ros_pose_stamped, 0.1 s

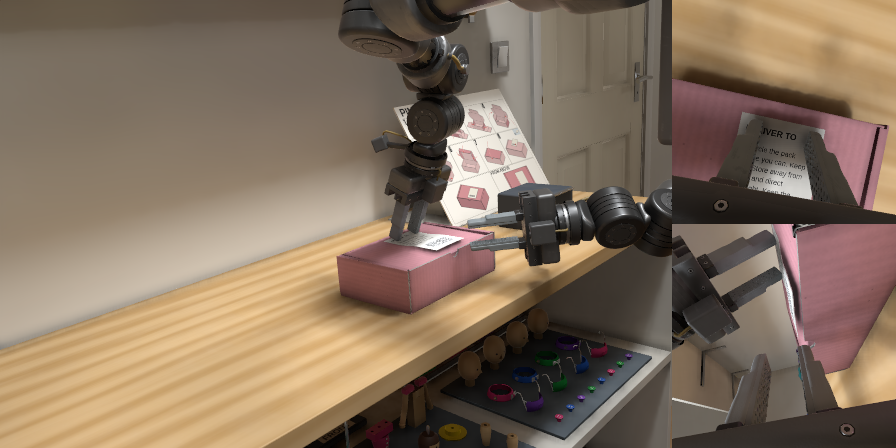R 473 -20 93, 77 63 -7, -6 -5 -100, 26. L 616 -13 85, 38 1 -92, 2 -100 0, 39. Base. Camera -101 793 384, 72 -65 -25, -68 -72 -9
right_pose: {position: {x: 0.4726, y: -0.0200, z: 0.0928}, orientation: {x: -0.662, y: 0.314, z: -0.291, w: 0.615}}
right_gripper: {position: 0.0258}
left_pose: {position: {x: 0.6158, y: -0.0131, z: 0.0852}, orientation: {x: -0.981, y: -0.011, z: -0.194, w: 0.001}}
left_gripper: {position: 0.0392}
base: {forward: 0.0000, left: 0.0000, turn_left: 0.000}

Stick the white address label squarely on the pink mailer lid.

right_pose: {position: {x: 0.4669, y: -0.0185, z: 0.0846}, orientation: {x: -0.661, y: 0.314, z: -0.292, w: 0.616}}
right_gripper: {position: 0.0331}
left_pose: {position: {x: 0.6159, y: -0.0123, z: 0.0814}, orientation: {x: -0.981, y: -0.012, z: -0.191, w: 0.000}}
left_gripper: {position: 0.0393}
